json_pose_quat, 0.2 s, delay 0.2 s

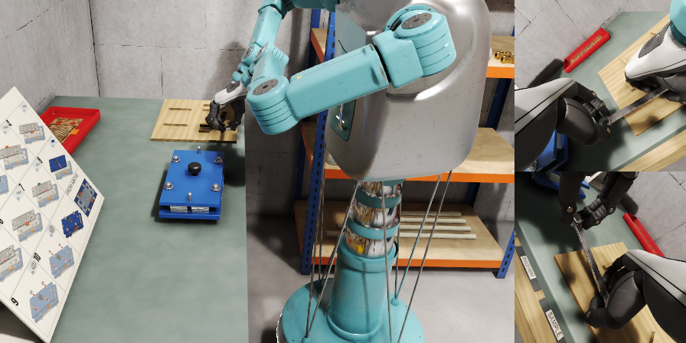R 404 -234 6, 0 -1 -100, 94 35 0, 15, tips 17 26 107, 17 69 108, 6 43 74. L 399 -127 64, -1 -7 -100, -100 3 1, 14, tips 15 -32 124, 24 -62 125, 6 -61 125. Base. Camera 472 1142 635, -11 -87 -49, -99 10 5
{"right": {"position": [0.404, -0.234, 0.006], "rotation": [0.002, 0.569, 0.822, -0.004], "gripper": 0.015, "thumb": [0.017, 0.026, 0.107], "index": [0.017, 0.069, 0.108], "middle": [0.006, 0.043, 0.074]}, "left": {"position": [0.399, -0.127, 0.064], "rotation": [0.028, 0.695, -0.719, 0.021], "gripper": 0.014, "thumb": [0.015, -0.032, 0.124], "index": [0.024, -0.062, 0.125], "middle": [0.006, -0.061, 0.125]}, "base": [0.000, 0.000, 0.000]}

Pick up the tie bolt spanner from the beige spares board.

{"right": {"gripper": 0.008, "thumb": [0.018, 0.031, 0.107], "index": [0.018, 0.064, 0.108]}, "left": {"rotation": [0.029, 0.695, -0.718, 0.021], "gripper": 0.000, "thumb": [0.015, -0.035, 0.123], "index": [0.023, -0.060, 0.125], "middle": [0.006, -0.059, 0.124]}, "base": [0.000, 0.000, 0.001]}
